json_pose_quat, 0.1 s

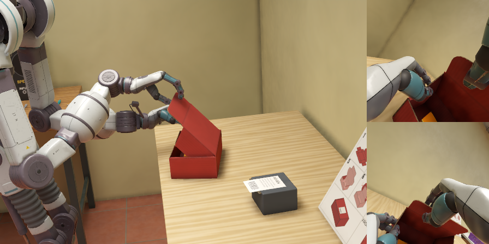R 584 37 244, 70 -6 -71, 70 -6 71, 21, tips 21 37 153, 30 79 154, 6 79 154. L 625 100 125, 88 -39 -26, -44 -88 -16, 0, tips 23 -47 153, 31 -67 154, 6 -63 154. Base. Camera 747 -1777 823, -7 93 -35, 100 5 -8
{"right": {"position": [0.584, 0.037, 0.244], "rotation": [0.281, 0.681, 0.625, 0.260], "gripper": 0.021, "thumb": [0.021, 0.037, 0.153], "index": [0.030, 0.079, 0.154], "middle": [0.006, 0.079, 0.154]}, "left": {"position": [0.625, 0.100, 0.125], "rotation": [0.075, 0.760, -0.230, 0.603], "gripper": 0.000, "thumb": [0.023, -0.047, 0.153], "index": [0.031, -0.067, 0.154], "middle": [0.006, -0.063, 0.154]}, "base": [0.000, 0.000, 0.000]}

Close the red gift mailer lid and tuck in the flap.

{"right": {"gripper": 0.016, "thumb": [0.021, 0.041, 0.153], "index": [0.030, 0.076, 0.154], "middle": [0.006, 0.075, 0.154]}, "left": {"position": [0.626, 0.099, 0.121], "rotation": [0.077, 0.762, -0.237, 0.598], "thumb": [0.019, -0.071, 0.143], "index": [0.029, -0.051, 0.147], "middle": [0.007, -0.060, 0.152]}}
